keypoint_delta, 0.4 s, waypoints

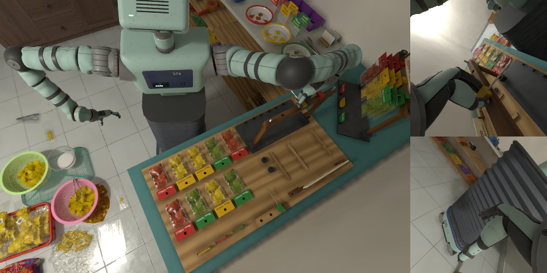R -497 1037 554, 0 100 -1, 82 1 57, 81, tips 13 -10 103, 18 89 104, 3 90 105. L 424 677 459, 9 98 -16, 87 1 50, 19, tips 12 -24 105, 18 -54 106, 4 -56 105. Base. Camera 1749, 4 91 41, 100 -4 0

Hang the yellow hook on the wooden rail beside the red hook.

R500500500 L499501500497500498505500502t500500499i500501500m500501499 B500500500
